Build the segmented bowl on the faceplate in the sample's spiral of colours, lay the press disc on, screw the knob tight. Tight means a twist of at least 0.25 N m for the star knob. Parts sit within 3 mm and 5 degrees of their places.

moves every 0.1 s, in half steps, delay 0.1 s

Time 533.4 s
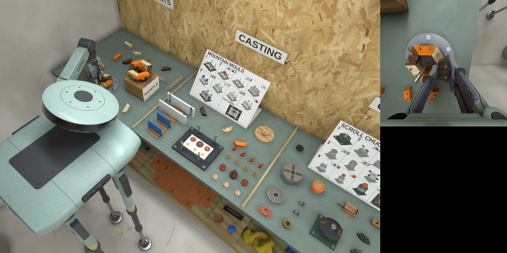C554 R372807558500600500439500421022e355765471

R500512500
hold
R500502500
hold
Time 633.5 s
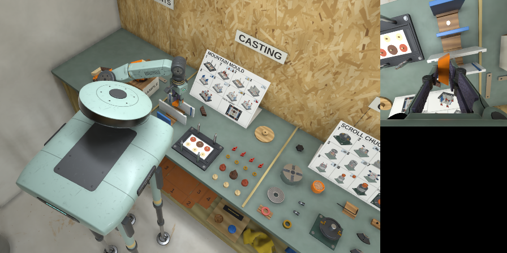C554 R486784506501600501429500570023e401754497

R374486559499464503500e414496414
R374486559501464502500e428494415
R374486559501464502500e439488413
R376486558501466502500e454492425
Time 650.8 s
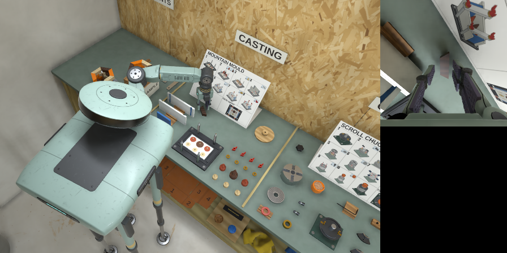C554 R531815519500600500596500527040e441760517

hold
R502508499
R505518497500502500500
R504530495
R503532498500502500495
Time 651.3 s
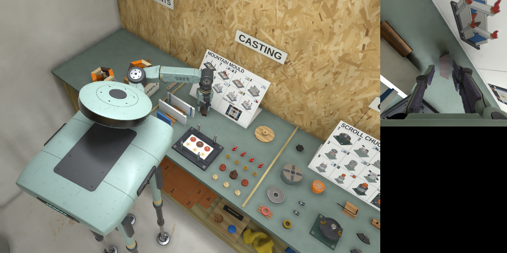C554 R532819519500600501597500526040e442761517

R502526499
R502516499
R500508500
hold
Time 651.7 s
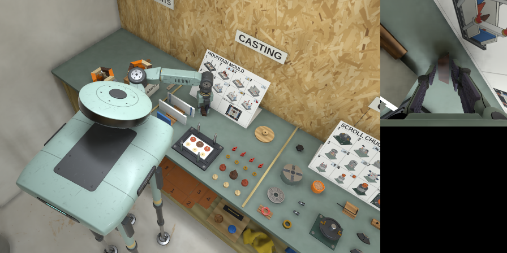C554 R532822519500600500597500525035e442763518

hold
R500500500500500500478
hold
R500502500
hold
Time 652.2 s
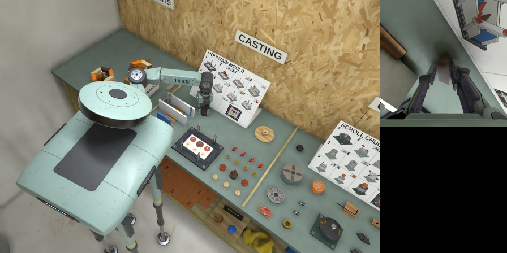C554 R532823519500600500597500525026e442763518

hold
hold
hold
hold
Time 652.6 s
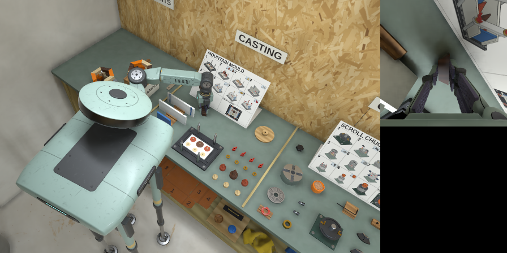C554 R532823519500600500597499525023e442763518

R499486498
R499466498
R497434499
R490406499498504501500
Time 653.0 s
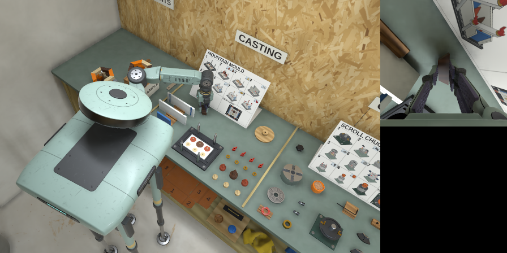C554 R532816518501600500597499525023e442760517

R467394497498512501500
R441400492500520500500e454470479
R408424491500530500500e422490477
R382452491499540503500e399510473
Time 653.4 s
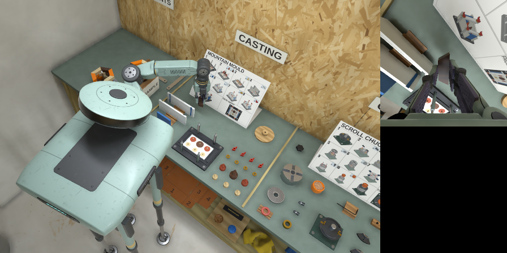C554 R521796517501600501599499512023e432754512

R368474492499544503500e387526469
R366482496499546503500e383520455
R361484499498548501500e378500432
R358484503498548501500e380494417
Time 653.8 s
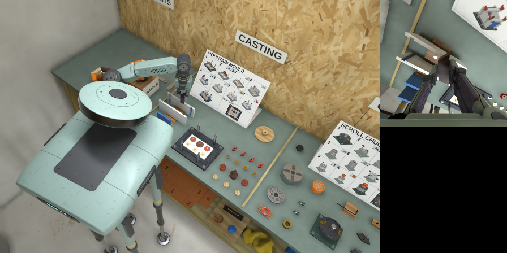C554 R491791516501600500597499477023e408757503

R359484508499550503500e389496409
R360486514499550503500e402496403
R361486518499550503500e413494398
R364484520498548501500e429492401
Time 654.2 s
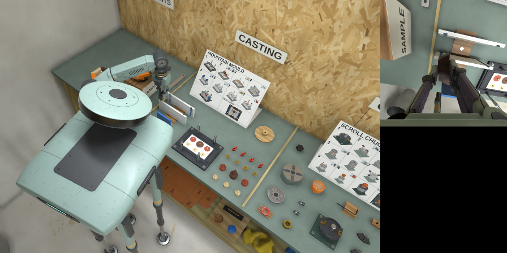C554 R466788519500600500586500449023e388756484

R363484526498550501500e440492403
R365484532501548502500e453488409
R367486536501548502500e467482417
R367486540501550502500e476490435
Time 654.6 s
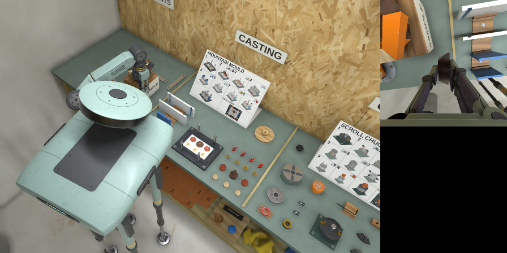C554 R439785524501600500564500423023e378754465

R368488544501550502500e484494451
R370490548501548502500e489500471
R370492552501548502500e497492480
R373496557501548502500
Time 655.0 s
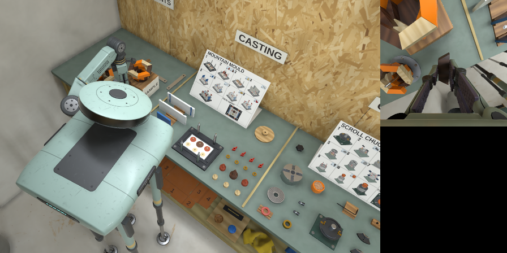C554 R412782534501600500533499406023e375753458

R378500561501548502500e503510520
R378506566501548502500e510498527
R383514565502544503500e513496532
R395522563502540503500e513508539
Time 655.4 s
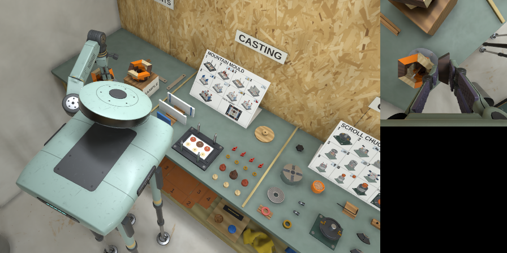C554 R385783548501600500498500400023e377754463

R423536547502530503500
R457544529502518503500
R481546514
R495542508
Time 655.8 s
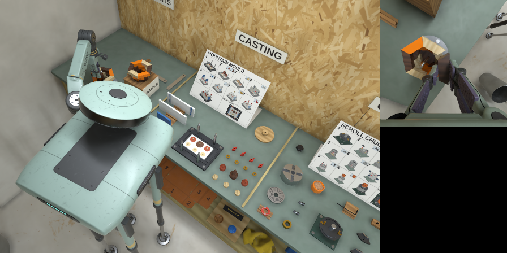C554 R376791553500600500486500401023e377758467

R501534502500500500500
R503524501
R502512499
hold
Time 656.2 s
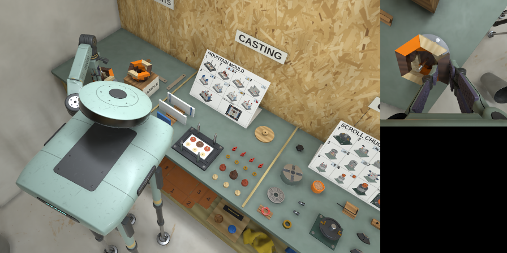C554 R377796553500600500486500401023e375761466

hold
hold
R498510501
R498522501
R499528503
